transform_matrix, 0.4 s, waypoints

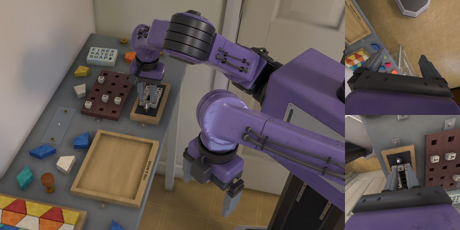R 185 -526 67, 0 0 -100, 57 -82 0, 25. L 419 -68 280, 0 0 -100, 0 100 0, 94. Camera 821 213 973, -50 -49 -71, -73 68 5
right matrix: 0.820 0.573 0.001 0.185 0.573 -0.820 0.001 -0.526 0.002 0.000 -1.000 0.067; gripper: 0.025
left matrix: -1.000 -0.002 0.001 0.419 -0.002 1.000 0.000 -0.068 -0.001 0.000 -1.000 0.280; gripper: 0.094

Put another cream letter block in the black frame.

right matrix: 0.820 0.573 0.000 0.253 0.573 -0.820 0.000 -0.614 0.000 0.000 -1.000 0.072
left matrix: -1.000 -0.003 0.000 0.419 -0.003 1.000 -0.001 -0.068 0.000 -0.001 -1.000 0.279
